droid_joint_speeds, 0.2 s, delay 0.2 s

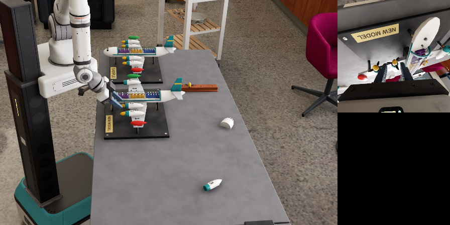R joints 107 38 144 95 40 -162, 108 -339 112, 61 -22 -76, 57 79 23, 36. Torso joints 592. Base. Camera -777 -1566 1073, 58 60 -55, 74 -67 5

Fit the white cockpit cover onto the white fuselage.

[-0.10, -0.74, -0.01, -0.06, 0.00, 0.07, 0.37, 0.000, 0.000, 0.000, 0.00]
